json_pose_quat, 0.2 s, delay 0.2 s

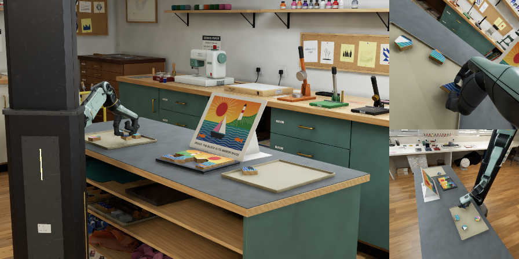R 579 -148 39, 0 0 -100, 58 -81 0, 14, tips 23 33 129, 23 79 131, 8 53 77, -13 51 68. Base. Camera -2019 -658 599, 98 7 -20, 7 -100 0
{"arm": {"position": [0.579, -0.148, 0.039], "rotation": [0.001, 0.953, 0.305, 0.002], "gripper": 0.014, "thumb": [0.023, 0.033, 0.129], "index": [0.023, 0.079, 0.131], "middle": [0.008, 0.053, 0.077], "ring": [-0.013, 0.051, 0.068]}, "base": [0.000, 0.000, 0.000]}

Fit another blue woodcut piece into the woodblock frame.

{"arm": {"position": [0.543, -0.178, 0.065], "rotation": [-0.004, 0.948, 0.318, 0.000], "gripper": 0.000, "thumb": [0.023, 0.041, 0.126], "index": [0.025, 0.071, 0.127], "middle": [0.008, 0.053, 0.076]}}
